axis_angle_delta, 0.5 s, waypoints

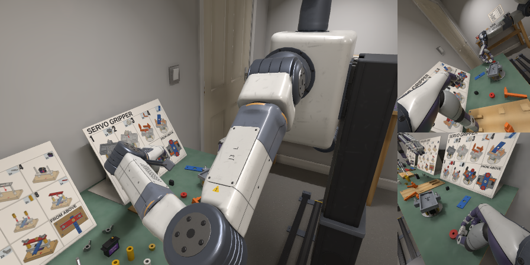R 350 -163 27, -26 56 -79, 90 43 1, 10, tips 15 28 124, 15 64 125, 7 44 68, -10 40 60, -21 39 54. L 402 220 160, 13 -38 -91, -29 87 -40, 96, tips 15 12 123, 21 -106 124, 4 -106 125, -13 -107 122, -28 -104 102. Base. Camera -71 757 596, 48 -78 -39, -86 -52 -1

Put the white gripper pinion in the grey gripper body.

right position: 0.0 0.0 2.6; rotation: 0.80 -0.61 0.02 0.1; gripper: 0.0; thumb: 0.1 1.1 -0.3; index: 0.1 -1.1 -0.3; middle: 0.0 0.1 -0.4; ring: 0.0 0.2 -0.3; little: 0.0 0.1 -0.3
base: 0.0 0.0 0.0
